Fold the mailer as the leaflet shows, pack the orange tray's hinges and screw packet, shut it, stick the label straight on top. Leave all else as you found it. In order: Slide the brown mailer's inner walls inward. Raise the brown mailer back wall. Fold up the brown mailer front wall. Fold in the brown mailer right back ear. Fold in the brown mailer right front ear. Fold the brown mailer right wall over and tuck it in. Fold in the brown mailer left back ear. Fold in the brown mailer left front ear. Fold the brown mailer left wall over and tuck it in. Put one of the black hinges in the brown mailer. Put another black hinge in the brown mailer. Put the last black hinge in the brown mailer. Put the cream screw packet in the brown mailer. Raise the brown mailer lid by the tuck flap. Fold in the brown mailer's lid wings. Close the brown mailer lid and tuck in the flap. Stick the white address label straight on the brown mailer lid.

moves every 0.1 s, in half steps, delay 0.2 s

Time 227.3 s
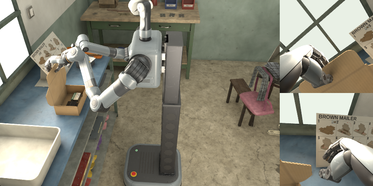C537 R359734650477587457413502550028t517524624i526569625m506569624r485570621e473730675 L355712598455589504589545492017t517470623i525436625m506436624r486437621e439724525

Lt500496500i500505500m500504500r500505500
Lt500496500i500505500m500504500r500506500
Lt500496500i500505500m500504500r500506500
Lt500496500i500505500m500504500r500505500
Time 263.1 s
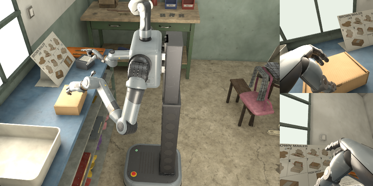C537 R389743694408538504473428564071t517487622i529605624m506544575r487540567e528727679 L391747587488587549598517494061t516492623i527415625m506414625r484415621e476738496

R552512537507526488500
R527508518504514495500
hold
R500500500
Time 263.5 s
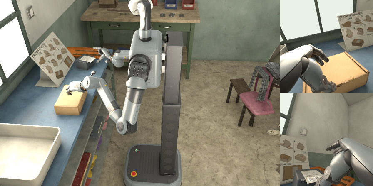C537 R406747707418546533484425564071t517487622i529605624m506544575r487540567e538725676 L391747587488587548598517494061t516492623i527415625m506414625r484415621e476738496

hold
hold
R500504500t500506502i500496501 L492498488495514503500t500495500i500504500m500505500r500505500
R498508501t500511502i499491501 L483494478490528507500t500489500i499510500m500510500r501510500
R497508499t500513502i499488501 L476492472488534508500t500488500i499512500m500512500r501512500
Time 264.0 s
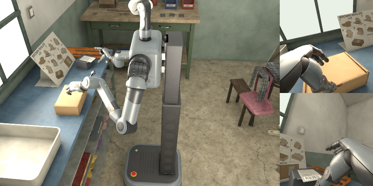C537 R407748708419547535485425564071t517487622i529605624m506544575r487540567e538725676 L391747587488587548598517494061t516492623i527415625m506414625r484415621e476738496

R497508499t500512500i499488500 L476494472488534508500t501496500i500502500m500501500r500505500
R498508501t500509500i499489500 L476494472488534508500t501487498i500506499m500503499r500504500
R500508500t500509500i499489500 L478494474488534508500t500499500i500503500m500503500
R500508500501500502500t500511500i499488500 L479494476488534508500t500499500i500503500m500502500
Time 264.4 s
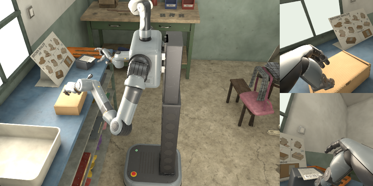C537 R407749708419546535485425564051t517501624i528592625m506544575r487540567e537725675 L386746582494590543593521470040t517481624i526425625m506424625r485426621e468729485

R498508501t500510500i499489500 L479496473488534508500t501491498i499507499m500505499
R498508501t500508500i499488500 L479494473488534508500t500499500i500501500m500501500
R498508501t500507500i499489500 L478494474487534506500t500493499i500504499m500503499
R498508501t499507500i499494500 L478494474487534506500t499506502i500496501m500500501
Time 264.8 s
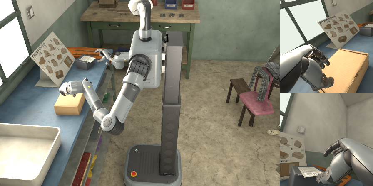C537 R406751708418546535485425564032t517513624i526578625m506544575r487540567e537726674 L382745576498593536580523445032t517477623i526429624m506426624r485427621e460715476

R498508501501500502500t500509500i500496500 L479494473488534508500
R498508501t500502499i500494499r500500499 L479494473488534508500t500506501
R500508500t501510497i499487496m500500497r500500497 L479496473488534508500i500499500
R500508500t500502499i500499499m500500499r500500499 L480494475488534508500
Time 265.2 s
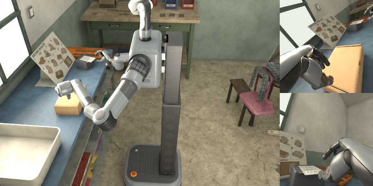C537 R406753709418545535486424564018t517521624i525568625m506544575r487540567e536727674 L377744570501596527562521424031t517476624i526429625m506428625r485427621e452703473

R498508501t500508499i500497499m500500499r500500499 L480494475487534506500
R498508501t500510498i499494498m500500497r500500497 L479494476487534506500
R498510501501500502500 L478494474488534508500
R492518503502500503500t500495501i501508502m500500502r500500502 L479494473488534508500
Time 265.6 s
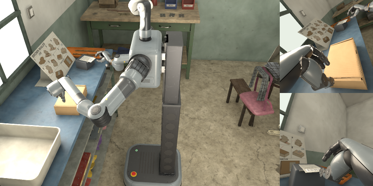C537 R406755709418545536486424564009t517527623i525562623m506544574r487540565e535728674 L372742563501598518538516409034t517479624i526428625m506428625r485427621e447697474

R487526506502500503500 L482496476490530507500
R481528508501500504500i501510503 L488498486493518504500
R476526511501500504500 L497500495
R475518512
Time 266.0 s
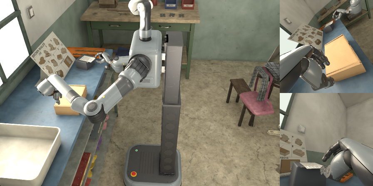C537 R404759710417543536487423563008t517530622i525563624m506544574r487540565e532730673 L368741558499599510514510401035t517479624i526428625m506428625r485427621e441696478

R473506511
R473500511
R476502511
R486502507
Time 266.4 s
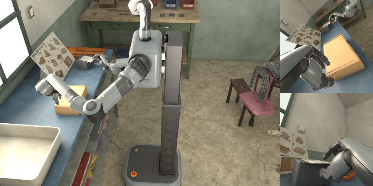C537 R398762712416541536489423562013t517526623i525566625m506544575r487540566e526733673 L367741557499600509511509401035t517479624i526428625m506428625r485427621e441695478

hold
hold
hold
hold
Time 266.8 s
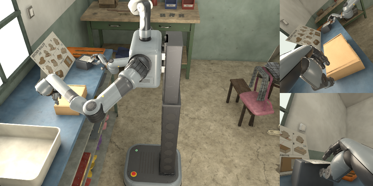C537 R395763714416541536489423562013t517526623i525566625m506544575r487540566e522734673 L367741557499600509511509401035t517479624i526428625m506428625r485427621e441695478

Rt500502500i500497500
Rt500504500i500495500
hold
Rt500503501i500495500
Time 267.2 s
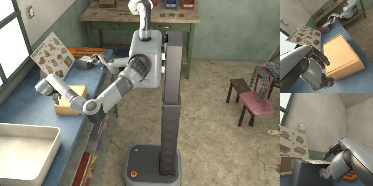C537 R395763714416541536489423562011t517527623i525565625m506544575r487540566e523734673 L367741557499600509511509401035t517479624i526428625m506428625r485427621e441695478

Rt500503501i500495500
Rt500503500i500495500
Rt500505500i500495500
Rt499506500i499494500
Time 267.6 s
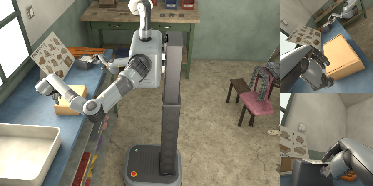C537 R395763714416541536489423562003t517531624i524558625m506544575r487540566e523734673 L367741557499600509511509401035t517479624i526428625m506428625r485427621e441695478

Ri500499500
Rt500505500
Rt500506500i500501499
Rt500502499i499494498
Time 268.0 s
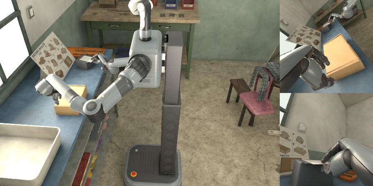C537 R395762714416541536489423562000t516537624i524556626m506544575r487540566e523734673 L368741557499600509511509401035t517479624i526428625m506428625r485427621e441695478

Rt501505498i499490497m500500498r500500498
Rt500502498i499491498m500500497r500500497
Ri500494498
R502500499t501503499i500494498m500500497r500500497
R503488498502500503500t501504499i499493498m500500497r500500497
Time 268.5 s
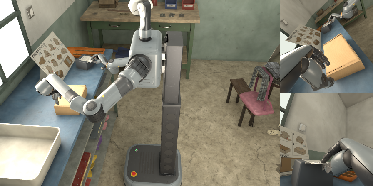C537 R395762714416541536489423562000t516540623i524555625m506544573r487540564e522734673 L367741557499600509511509401035t517479624i526428625m506428625r485427621e441695478

R505474497503500508500m500500497
R508464494505500511500t501504499m500500497r500501497
R513456494507500514500m500500497e511494505
R514448493509500520500t501502500i500497499e509494506
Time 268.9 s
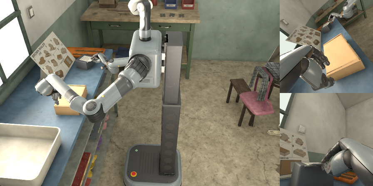C537 R395759714415537537492421561000t516541623i524552625m506544569r487540561e524733673 L367741557499600509511509401035t517479624i526428625m506428625r485427621e441695478

R513444494510500525500m500500499r500500501
R514444495511500527500m500500501
R512448497511500524500
R507466496507500517500t501503499
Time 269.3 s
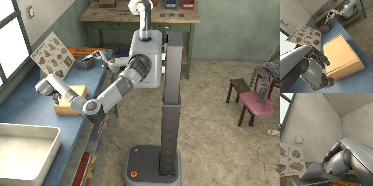C537 R398747712410521539505417556000t516540623i524552625m506544567r487541560e526732674 L367741557499600509511509401035t517479624i526428625m506428625r485427621e441695478

Ri500496499
hold
Rm500500501
R500500493
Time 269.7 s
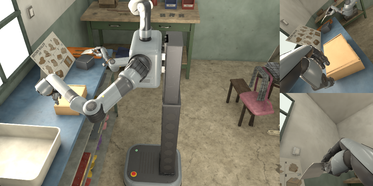C537 R400741711409511539513416552000t517541623i524552625m506544568r487541560e526732674 L367741557499600509511509401035t517479624i526428625m506428625r485427621e441695478

R496500459500496500500
R492500421500492500500e504506488
R490500403501490502500
R489500401501488502500
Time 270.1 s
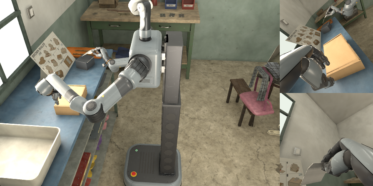C537 R399741708408511538512416552000t516540623i524551625m506544569r487541560e526733673 L367741557499600509511509401035t517479624i526428625m506428625r485427621e441695478

R487500402501488502500
R487502402501488502500
R489502401501488502500e490512482
R490502403500488500500e487510485
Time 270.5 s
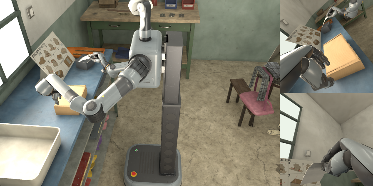C537 R396741686405510531509415553000t516540623i524551625m506544569r487541560e526735668 L367741557499600509511509401035t517479624i526428625m506428625r485427621e441695478

R488500404498488501500t500503499e485512481
R487500402499488503500e483514478
R489502401501488502500e482516476
R489502401501488502500e479514476
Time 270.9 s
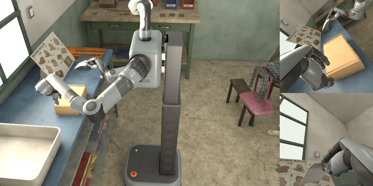C537 R394741664403509523505416554000t516540623i524551625m506544569r487541560e523738664 L367741557499600509511509401035t517479624i526428625m506428625r485427621e441695478

R488502404500488500500e478514474
R488500404500488500500e475514474
R487502402500488500500
R487504402501488502500
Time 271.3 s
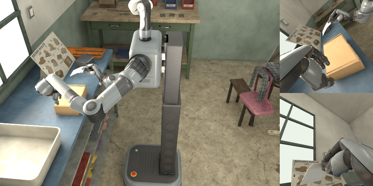C537 R391741639401508514500416554000t516540623i524551625m506544569r487541560e517743656 L367741557499600509511509401035t517479624i526428625m506428625r485427621e441696478

R485508404501492502500
R485510404500496500500e450510466
R484512402e428506483
R483514410e420504489
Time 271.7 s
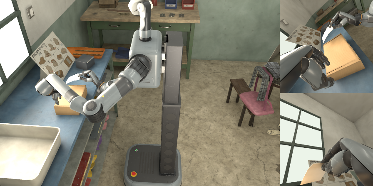C537 R388743619401507508498415553000t516540623i524551625m506544569r487541560e511745649 L367741557499600509511509401035t517479624i526428625m506428625r485427621e441696478

R487510446e449502493
R496504483e483500500
hold
hold
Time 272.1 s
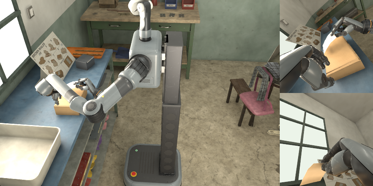C537 R385745602401507507498415553000t516540623i524551625m506544569r487541560e497746646 L367741557499600509511509401035t517479624i526428625m506428625r485427621e441696478

hold
hold
L497502499
R498500501
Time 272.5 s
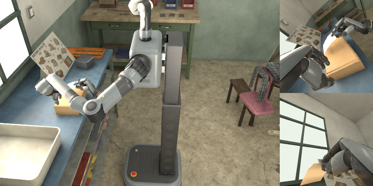C537 R385745602401508507497415553000t516540623i524551625m506544569r487541560e497746646 L368741557499600509511509401035t517479624i526428625m506428625r485427621e441696478

L500500500
R500500500
hold
hold
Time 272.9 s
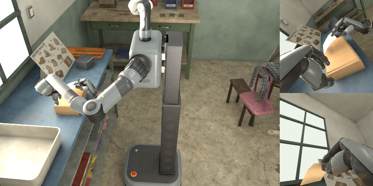C537 R385745602401508507497415553000t516540623i524551625m506544569r487541560e497746647 L367741557499600509511509401035t517479624i526428625m506428625r485427621e441696479

Re486496512
Re462490533
R500500500e447486546
Re439482546
Re436476541
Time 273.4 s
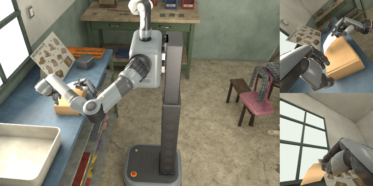C537 R385745601401508507497415553000t516540623i524551625m506544569r487541560e493745650 L367741557499600509511509401035t517479624i526428625m506428625r485427621e441695479

Re437472535
Re457480522
hold
hold
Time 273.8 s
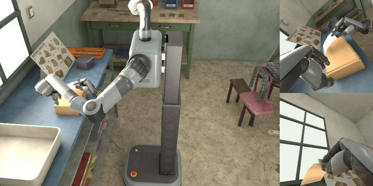C537 R385745601400507507497415553000t516540623i524551625m506544569r487541560e478739660 L367741557499600509511509401035t517479624i526428625m506428625r485427621e441696479

hold
R502514499499498491500 L500504546496506501500
R503528501499498484500 L498510590492510498500
R502532503499498481500 L498512610490510500500
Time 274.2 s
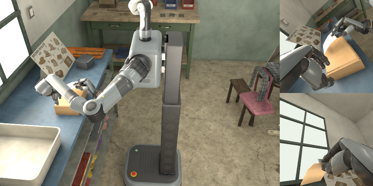C537 R385745601401508507496415553000t516540623i524551625m506544569r487541560e478739660 L367742557499600509511509401035t517479624i526428625m506428625r485427621e439696481

R501530504498498479500 L499512612491510501500
R501524502499500477500 L501512608493510500500
R503520498499500474500e508498509 L504514601493508500500
R502516499498500472500e507498510 L515524596494506502500
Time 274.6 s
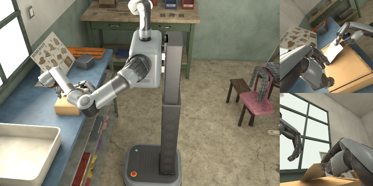C537 R385753602403523505483417554000t516540623i524551625m506544569r487541560e481740661 L367745581500600502502502400035t517479624i526428625m506428625r485427621e428698498

R500512500497500471500e508500509 L522532586
R501512502499500470500e508500509 L516524552
R500510500500500471500e504498507 L508510516
R501506497499500481500 L506516498
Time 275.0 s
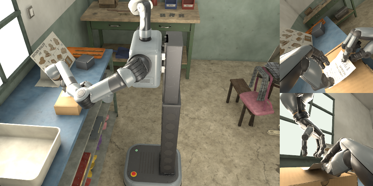C537 R385757602409541505468423555000t516540623i524551625m506544569r487541560e482739663 L369749599500600498499498400035t517479624i526428625m506428625r485427621e424700509

L507528496
L509536499
L508534502
L506520501
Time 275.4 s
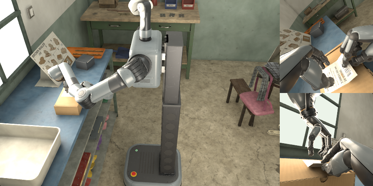C537 R386759601416554505457428555000t516540623i524551625m506544569r487541560e483739663 L371755601500600498499498400035t517479624i526428625m506428625r485427621e426703510

L502506499
hold
hold
hold
